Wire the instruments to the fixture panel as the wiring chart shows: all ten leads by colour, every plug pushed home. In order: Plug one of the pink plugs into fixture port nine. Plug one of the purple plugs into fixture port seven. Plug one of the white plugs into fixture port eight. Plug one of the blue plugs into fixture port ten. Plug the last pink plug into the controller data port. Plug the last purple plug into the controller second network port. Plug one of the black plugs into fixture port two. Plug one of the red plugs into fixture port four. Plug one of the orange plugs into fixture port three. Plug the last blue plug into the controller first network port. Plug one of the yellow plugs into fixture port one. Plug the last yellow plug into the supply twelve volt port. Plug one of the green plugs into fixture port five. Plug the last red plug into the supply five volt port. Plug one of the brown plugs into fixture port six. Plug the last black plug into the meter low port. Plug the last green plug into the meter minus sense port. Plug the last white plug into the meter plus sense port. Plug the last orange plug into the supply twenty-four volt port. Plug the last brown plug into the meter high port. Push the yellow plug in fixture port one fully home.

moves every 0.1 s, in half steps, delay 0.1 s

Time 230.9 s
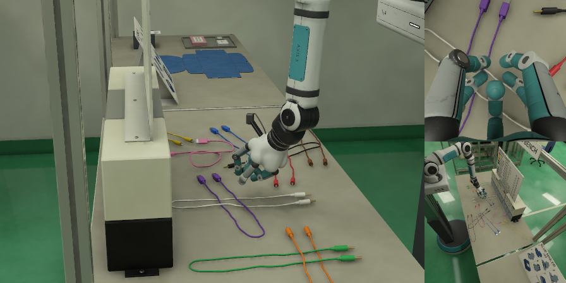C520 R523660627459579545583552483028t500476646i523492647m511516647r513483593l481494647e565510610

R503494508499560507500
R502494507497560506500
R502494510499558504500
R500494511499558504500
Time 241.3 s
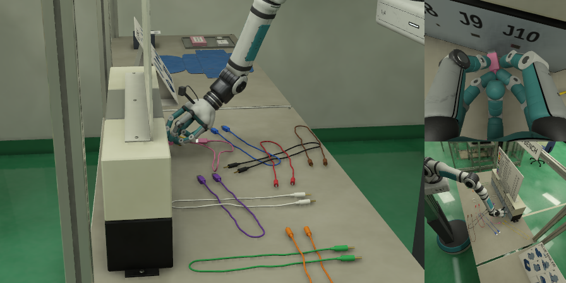C520 R473662702431566469524561575020t500476646i523492647m507505643r513483593l494498640e560532699

R503488500
hold
hold
R501488499
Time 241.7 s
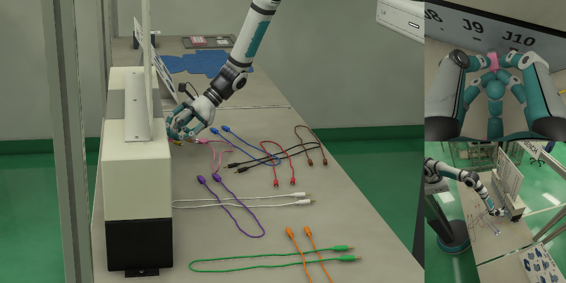C520 R473661702431566469524561575020t500476646i523492647m507505643r513483593l494498640e560531699

R501474499
R501456499
R503440500
R501424499
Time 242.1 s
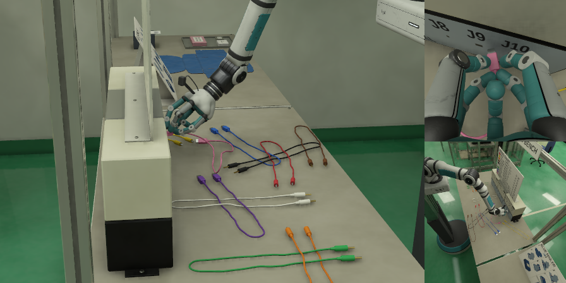C520 R473653702431565469524561575020t500476646i523492647m507505643r513483593l494498640e560523699

R501414499
R501410499
R503412500
R503420500
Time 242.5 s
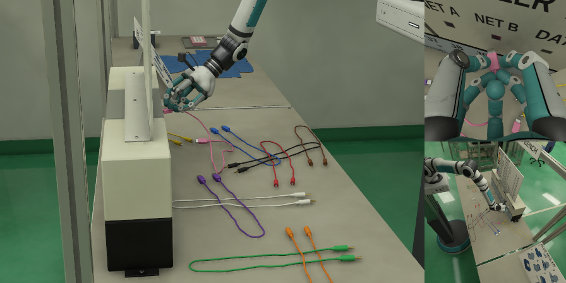C520 R473636702431566469524561575020t500476646i523492647m507505643r513483593l494498640e562510698

R501432499
R501450499
R501468499
R501484499
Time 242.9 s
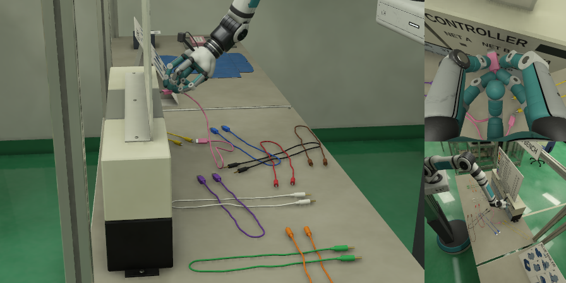C520 R473623702431566469524561575020t500476646i523492647m507505643r513483593l494498640e565496696

hold
hold
hold
B500505500
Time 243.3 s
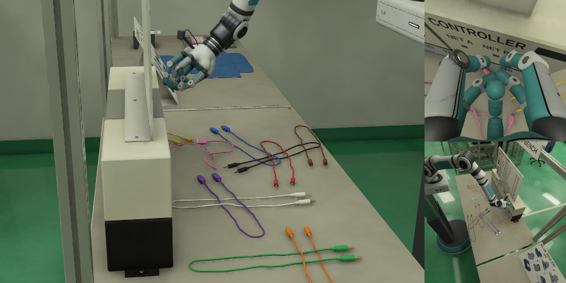C520 R473623702431566469524561575019t500476646i523492647m506504642r513483593l496500638e565496696

B500517499
B501532498
B501544498
B501547498
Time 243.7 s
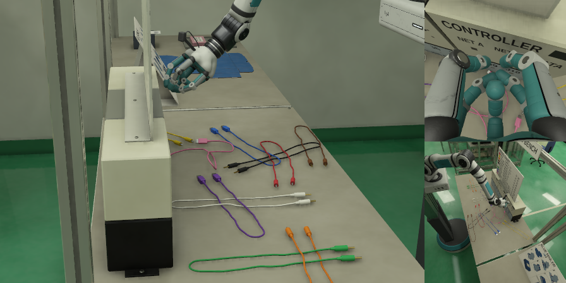C520 R474623691431566469524561575019t500476646i523492647m506504642r513483593l496500638e566496684

B501541498
B501528498
hold
hold
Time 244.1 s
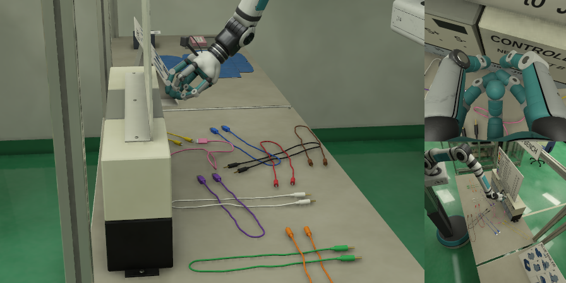C520 R476622678431566470525561575019t500476646i523492647m506504642r513483593l496500638e568496672

hold
hold
hold
hold
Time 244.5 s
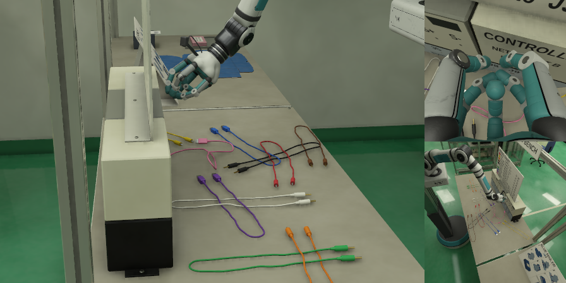C520 R476623680431566469525561575019t500476646i523492647m506504642r513483593l496500638e568496673

hold
hold
R504500501
R514504502499504501500
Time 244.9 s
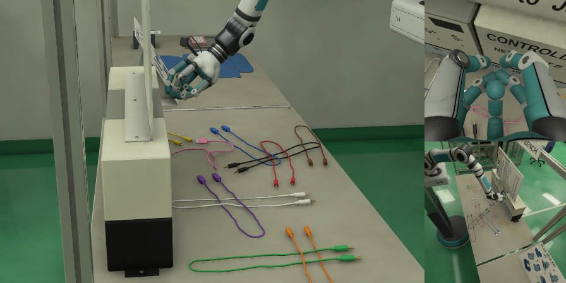C520 R476623680431566469525561575019t500476646i523492647m506504642r513483593l496500638e568496673

R527512506499508501500
R544528514499516501500
R555544521499524501500
R552564526499532501500
